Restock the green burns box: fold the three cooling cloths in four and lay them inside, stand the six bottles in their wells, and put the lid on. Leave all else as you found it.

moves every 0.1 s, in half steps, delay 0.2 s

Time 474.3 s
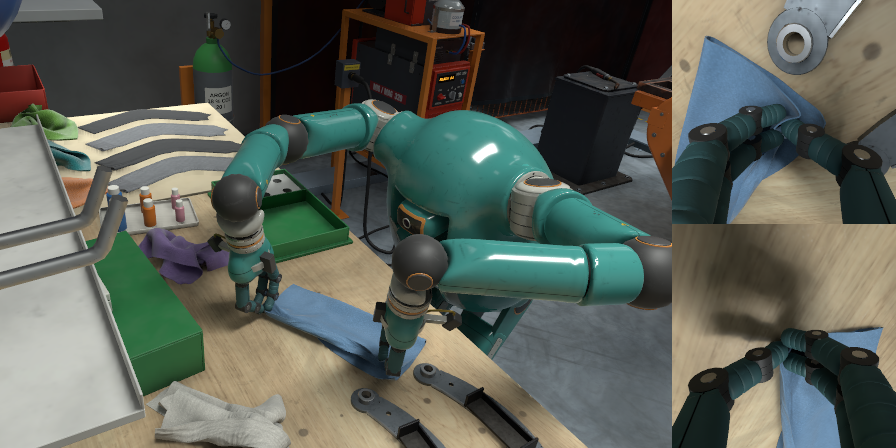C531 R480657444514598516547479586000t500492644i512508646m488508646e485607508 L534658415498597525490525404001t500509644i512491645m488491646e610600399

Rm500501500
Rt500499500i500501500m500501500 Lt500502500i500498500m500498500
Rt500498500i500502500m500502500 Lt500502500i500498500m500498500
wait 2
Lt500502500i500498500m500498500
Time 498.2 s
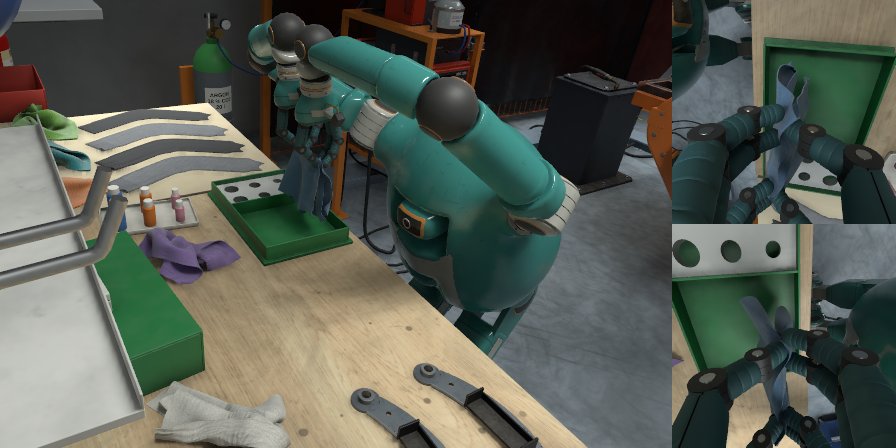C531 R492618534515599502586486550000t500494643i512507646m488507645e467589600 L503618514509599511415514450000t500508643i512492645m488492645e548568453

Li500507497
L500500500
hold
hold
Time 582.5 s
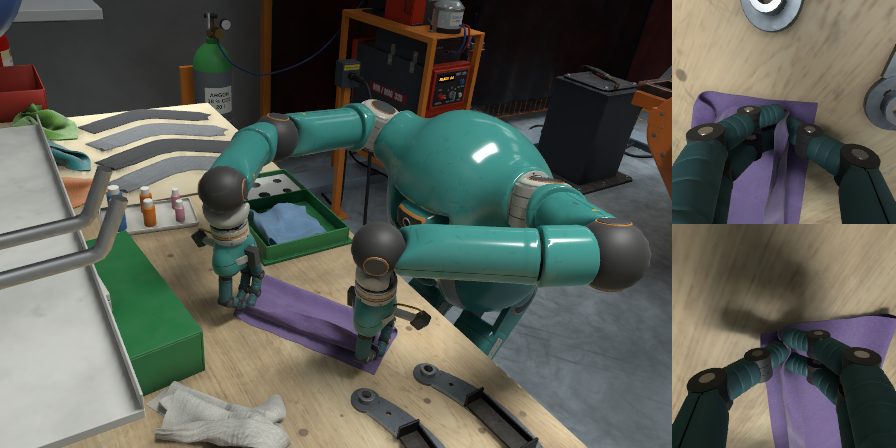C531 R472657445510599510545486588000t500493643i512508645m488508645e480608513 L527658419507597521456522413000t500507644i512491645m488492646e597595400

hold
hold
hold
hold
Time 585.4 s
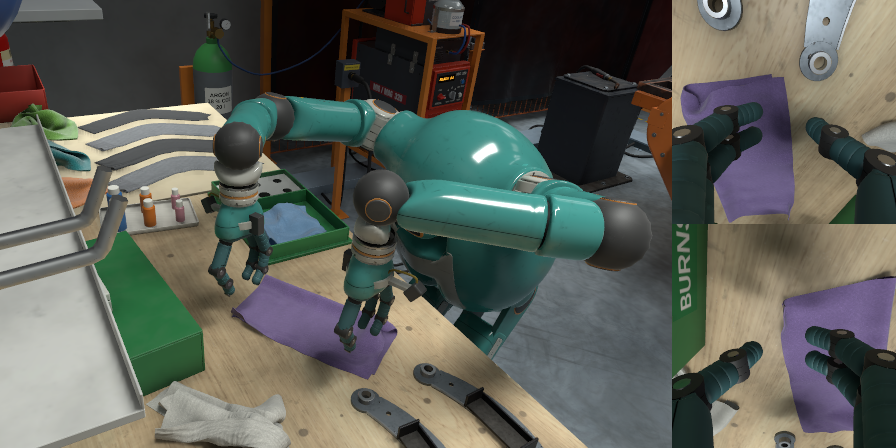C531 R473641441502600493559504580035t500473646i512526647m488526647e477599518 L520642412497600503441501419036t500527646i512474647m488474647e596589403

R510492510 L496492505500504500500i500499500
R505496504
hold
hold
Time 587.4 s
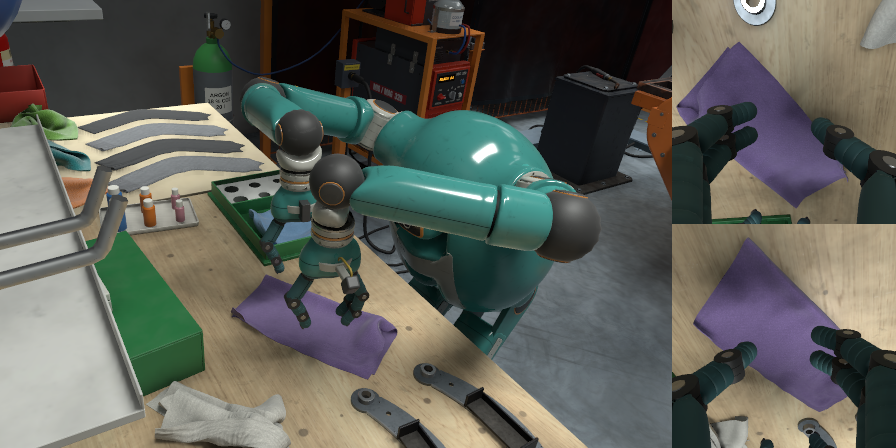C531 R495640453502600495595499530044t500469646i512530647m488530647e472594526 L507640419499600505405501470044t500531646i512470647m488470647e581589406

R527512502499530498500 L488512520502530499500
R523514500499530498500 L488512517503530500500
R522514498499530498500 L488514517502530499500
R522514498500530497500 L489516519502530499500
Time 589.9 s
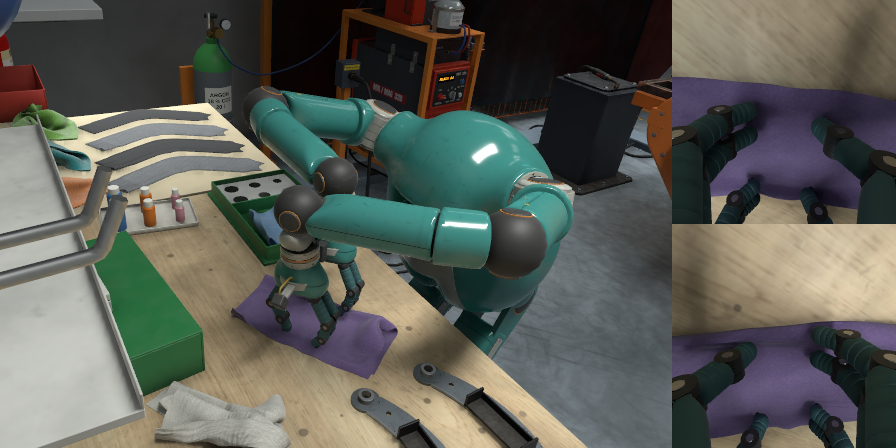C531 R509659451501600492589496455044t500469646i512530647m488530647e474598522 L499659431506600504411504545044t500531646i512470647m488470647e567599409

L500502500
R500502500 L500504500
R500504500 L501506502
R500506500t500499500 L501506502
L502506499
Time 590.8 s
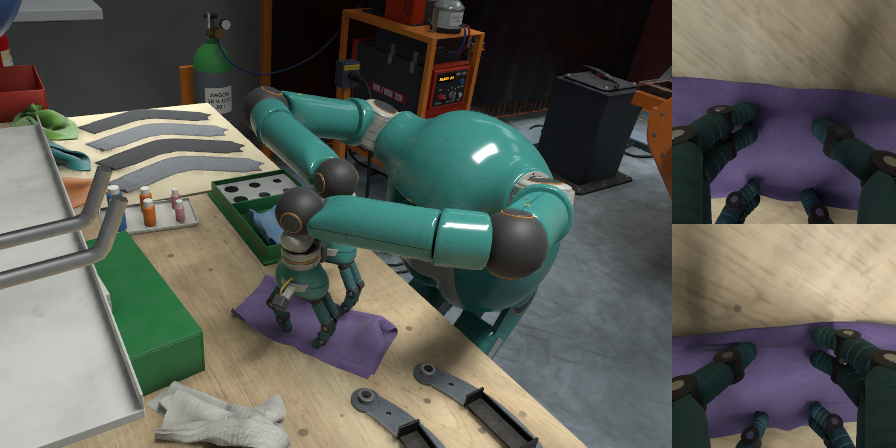C531 R509659451500600492589496455044t500469645i512530647m488530647e474598522 L499660431505600504411503545044t500531646i512470647m488470647e568599409

Rt500514497i500490498m500489498 Lt500486497i500511498m500511497
Rt500512497i500491498m500490498 Lt500488497i500509498m500509498
Rt500509498i500492499m500492498 Li500508499m500507499
R500502500t500503500i500495500m500496500 Lt500497500i500504500m500503500
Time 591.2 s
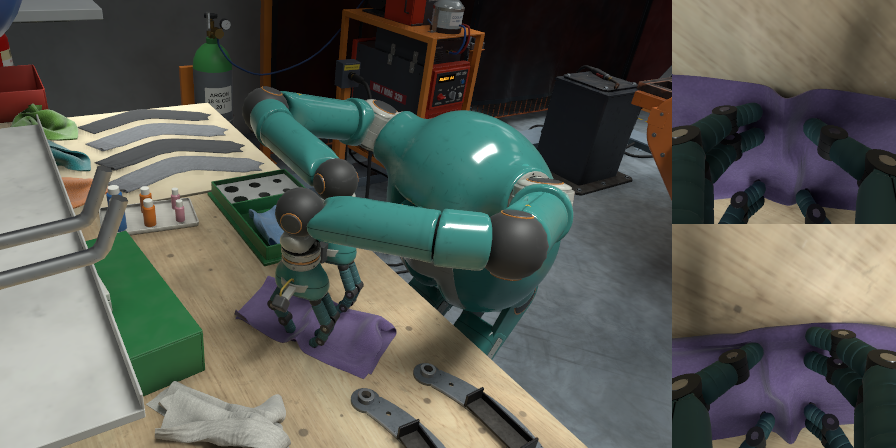C531 R509659451500600492589496455026t500479643i512522645m488521645e474598522 L499660431506600504411503545025t500520643i512478645m488479645e568599409

R500502500t500499502i500498501m500499501 L500504500t500501502i500502501m500501501
R500504500 L500506500t500502502i500500501m500499501
Rt500497502i500501501m500501501 Lt500503502i500499502
Lm500499501
hold
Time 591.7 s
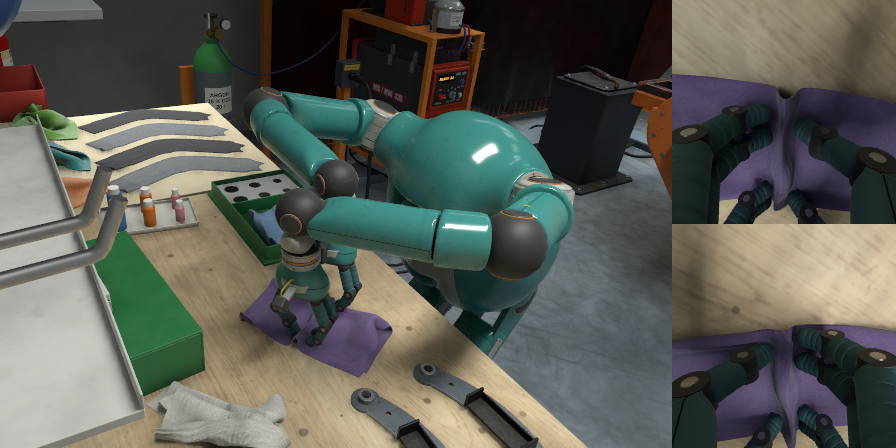C531 R509660451500600492589496455016t500483643i512517645m488516646e474598522 L499660431506600504411503545017t500517643i512482645m488483645e568599409

Rt500497502
Rt500496502i500502501m500502501 L497506500t500504501i500498501m500498500
Rt500494502i500504501m500504501 Lt500506502i500496502m500496501
Rt500493502i500505501m500506501 Lt500507502i500495502m500495501
Rt500492502i500505501 L500506500
Rt500492502i500505501 Lt500506502i500494501
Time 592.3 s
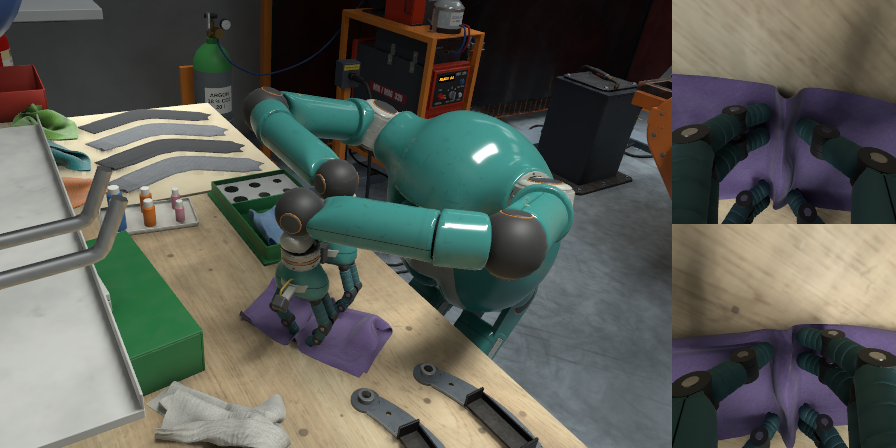C531 R510659451500600492589496455019t500483644i512519646m488519646e474598522 L499660431506600504411504545021t500519644i512482646m488480646e567599409

Rt500495502i500502501m500499500 Lt500502501i500498501m500501500
R497506500t500501501i500497500m500495499
Rt500507499i500493498m500492498 Lt500497500i500503500m500504499
Rt500510497i500490497m500490497 Lt500493498i500507499m500507498
Rt500510497i500491497m500492497 L499506498t500490497i500509498m500509497
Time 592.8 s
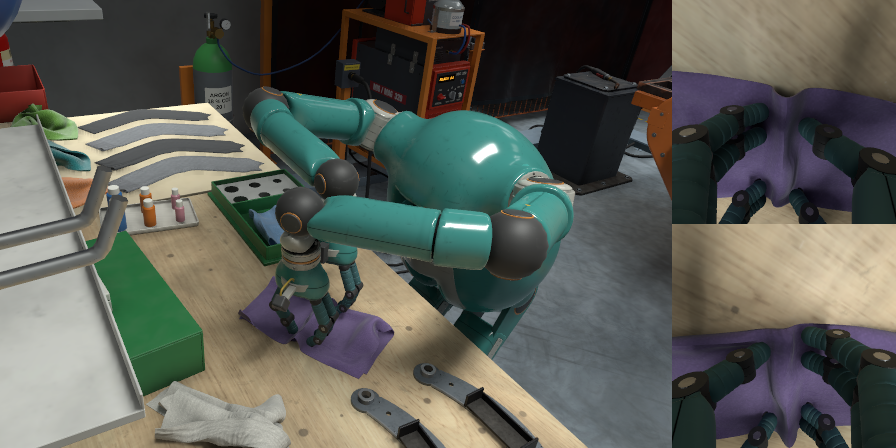C531 R510659451500600492589496455024t500481644i512522647m488521647e474598522 L499660431506600504411503545025t500521645i512480646m488478647e567599409

Ri500493498m500493498 Lt500490496i500509497m500509497
Rt500503500i500496500m500497500 Lt500492497i500508498m500507498
Rt500500501i500498501m500499501 L500504500t500497500i500504500m500503500
R498504501t500498502i500500501m500501501 L500504500t500502502i500500501m500500501
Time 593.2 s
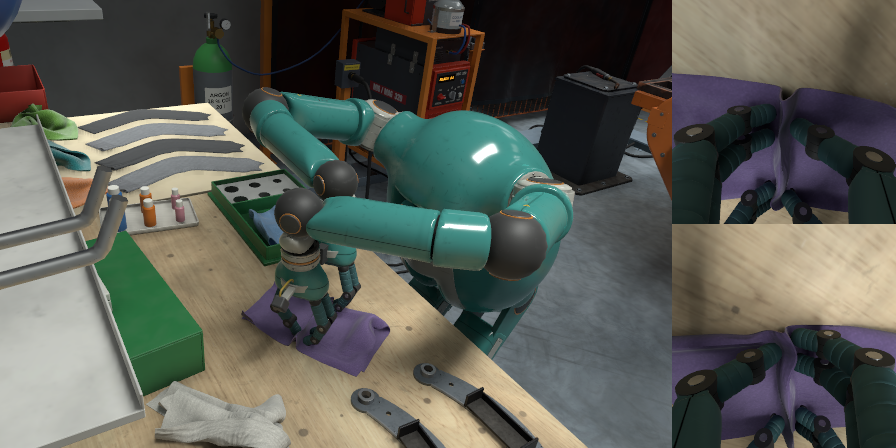C531 R509660451501600492589496455005t500490642i512513644m488511644e474599522 L499660431506600504411504545006t500511642i512488644m488488644e567599409

Rt500497502m500501501 L500504500i500499502m500498502
Ri500501501m500501501 L500506500t500503502i500498502
Rt500497502m500501501 Lt500504502m500498501
Rt500496502m500501501 Li500497502
Ri500502501m500501501
Rt500497502i500500501 Lt500505502i500495502m500497501
Rt500500501m500498500 Lt500500501i500499501m500501500
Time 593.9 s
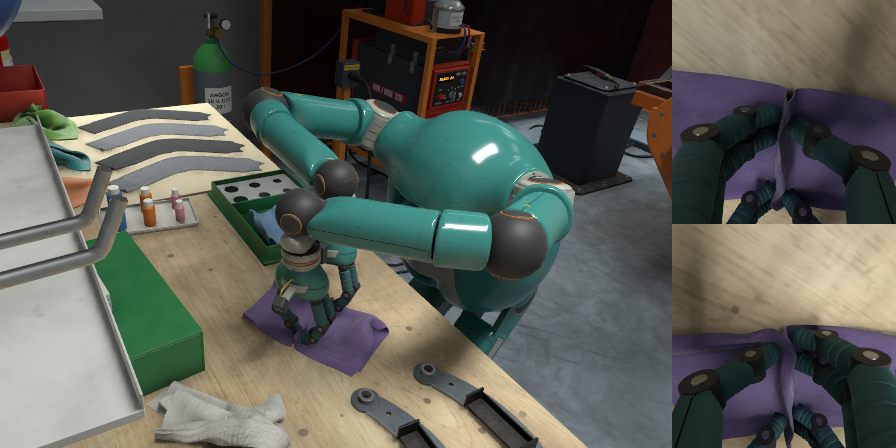C531 R509660451501600492589496455006t500489643i512513645m488513646e474598522 L499660431506600504411503545007t500512643i512490644m488486646e567599409

Rt500505499i500496499m500494498 L500506500t500495499i500502500m500505499
Rt500509497i500493498m500491497 Lt500492497i500505499m500508497
Ri500492498 Lt500492497i500506499m500508498
Ri500492498m500493498 Lm500506498
Rt500507497m500493497 Li500505499
Lt500493497m500505498
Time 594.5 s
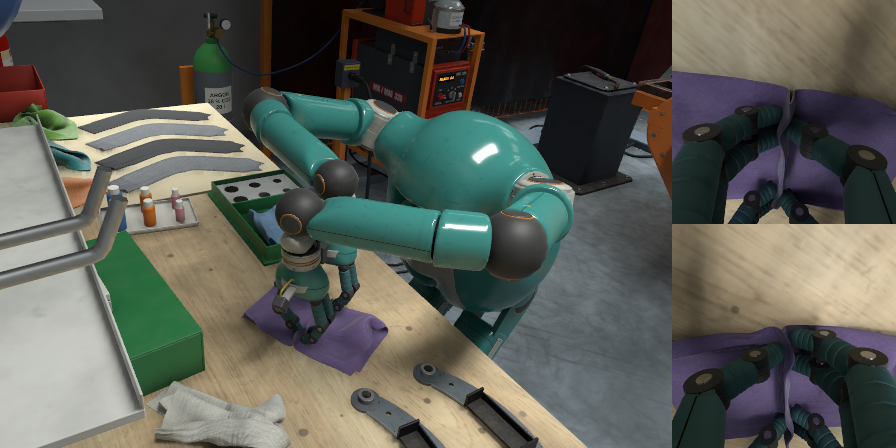C531 R510660451501600492589496455001t500493643i512511645m488510645e474598522 L499660431506600504411503545000t500509643i512491644m488491645e567599409

Ri500493498
hold
Li500505498
hold
hold
Li500505499
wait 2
R497500500 L499500498
R497494500 L499494498
R500486500m500493498 L500486500m500505498
R500478500 L500478500t500493497i500506498
R500472500t500508497m500493498 L500472500m500505498
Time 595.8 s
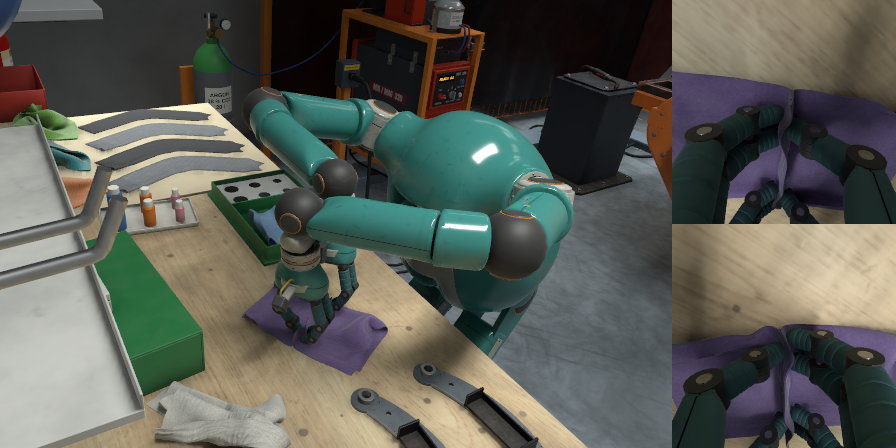C531 R509659451501600492589496455000t500492643i512509645m488509645e474598522 L499660431506600504411504545000t500508643i512492645m488491645e567599409

R500472500m500492497 L500470500
R500470500i500494498 L500468500
R500470500i500493497 L500470500
R500470500t500509496 L499470498
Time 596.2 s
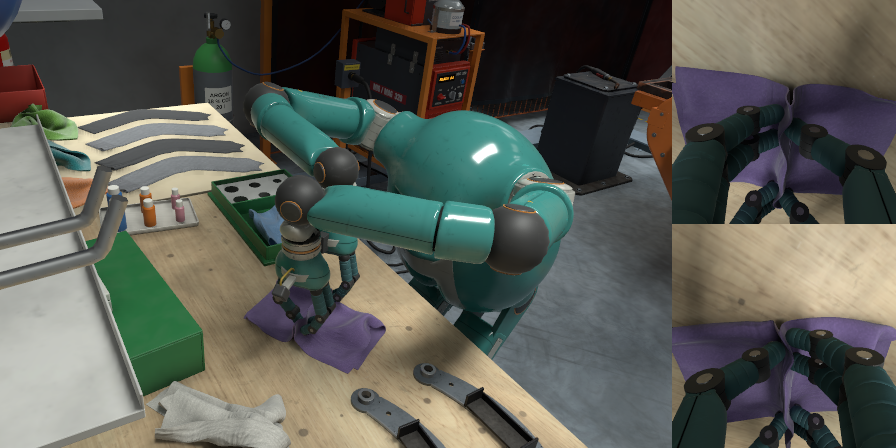C531 R509653451501600492589496455000t500493643i512509645m488509646e475595523 L499654431506600504411503545000t500508643i512492645m488492645e568597410

R500472500 L500470500
R502472499 L500472500
R500476500 L500474500
R500482500 L500480500
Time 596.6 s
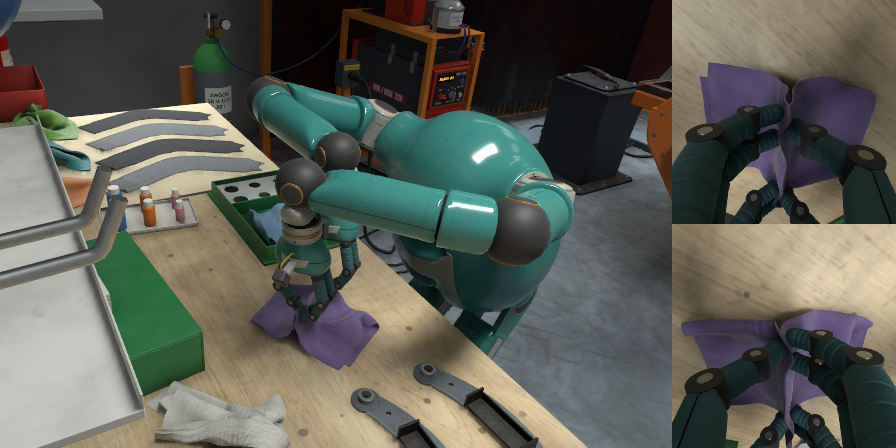C531 R509647451501600492589496455000t500493644i512509645m488509646e476592523 L499647431506600504411504545000t500508643i512492645m488492645e568594411

R500488500 L500488500
R500494500 L500494500
hold
hold
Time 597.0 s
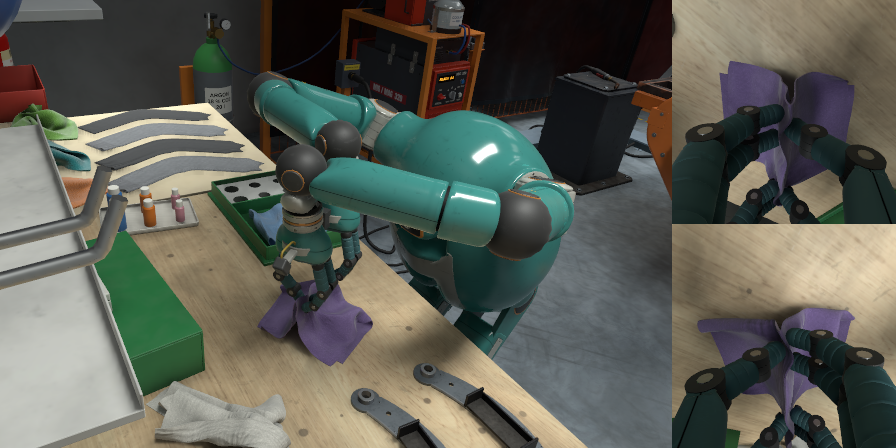C531 R509642451501600492589496455000t500493644i512509645m488509646e476590523 L499643431506600504411503545000t500508643i512492645m488492645e568592411

hold
hold
R500488500 L500490500
R500476500500498500500 L500478500502498499500
R500462503498496501500 L500462503500496500500
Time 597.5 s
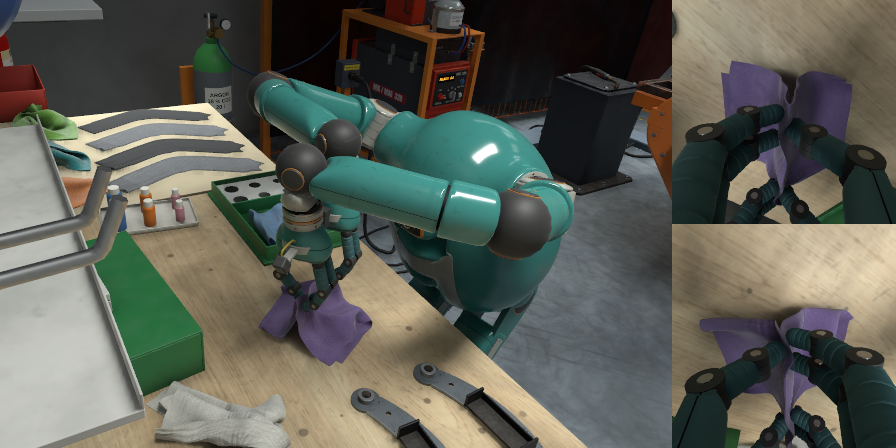C531 R509642451501600492589496455000t500493644i512509645m488509646e476590523 L499642431506600504411504545000t500508643i512492645m488492645e568592411

R499454506501494502500 L499454506500494500500
R499448508501494502500 L501448507500494500500
R497448510500494500500 L503448508500492500500e500474513
R495454514500492500500 L503454510500492500500e503472513
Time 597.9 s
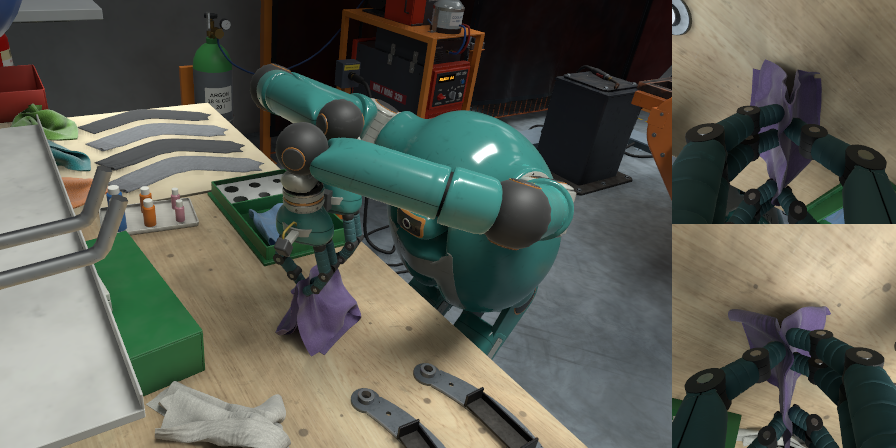C531 R509633452500600492591497458000t500493644i512509645m488509646e478587524 L499634432506600505409504542000t500508643i512492645m488492645e567589413

R495462516500490500500 L503464513502490499500
R494472522500486500500 L503472518502486499500
R494478528500482500500 L503476523499482498500
R491478535500482500500 L503480533499482498500
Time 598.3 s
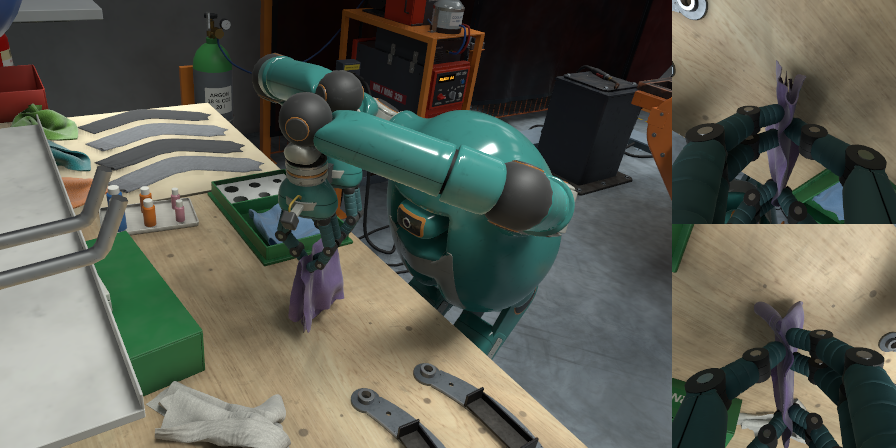C531 R508623456501600492594496466000t500493644i512509645m488509646e478582527 L500624435506600506406504534000t500508643i512492645m488492645e567583416

R490480543500480497500 L503480540499482498500
R488482550500480497500 L503482546499480498500
R487484555502480499500 L504484550500480497500
R487486558502480499500 L503484556502480499500
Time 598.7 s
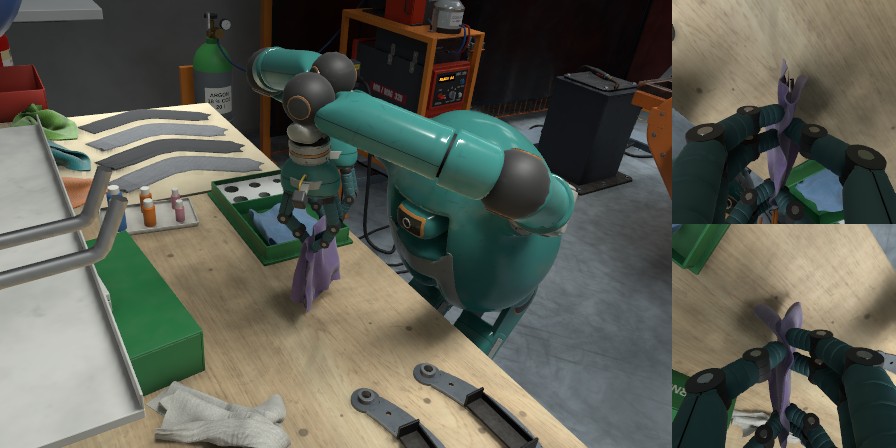C531 R506619464503600492598495479000t500493643i512509645m488509646e475581533 L501620442506600506403505522000t500508643i512492645m488492645e566581418

R487488561500480497500 L503486559500480500500
R485490562500480497500 L504490560500480500500
R487492561502480499500 L504492560500480497500
R487494558500482500500 L504494558500480497500
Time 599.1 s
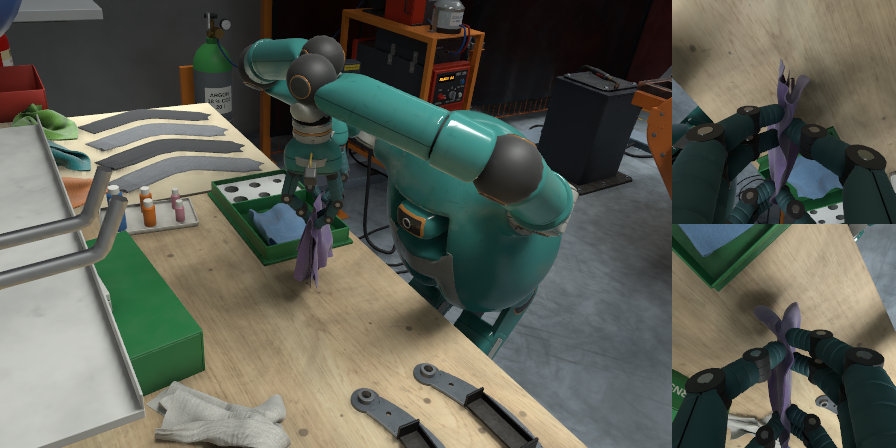C531 R503616479506600493600494496000t500493643i512509645m488509646e468582546 L501617456506600507400506504000t500508643i512492645m488492645e564576423

R489496557500482497500 L503496556502480499500
R489498554500482497500 L500498553502482499500e491482525
R489500551502484499500 L502498552500486497500
R489498551502486499500 L502500552500486497500
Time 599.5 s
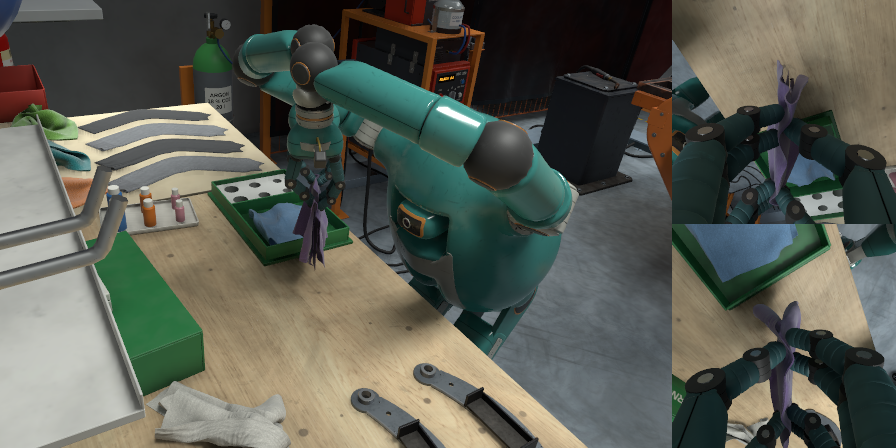C531 R500615490507599493599493508000t500493643i512509645m488509646e465584555 L502616467507599508401507491000t500508643i512492645m488492645e562574426

R489500551503486498500 L502500552502486499500
R491502550502486496500 L500500553502486499500
R491500550500486497500 L500500553500486497500
R489500551502486499500e499504551 L500500553500486497500
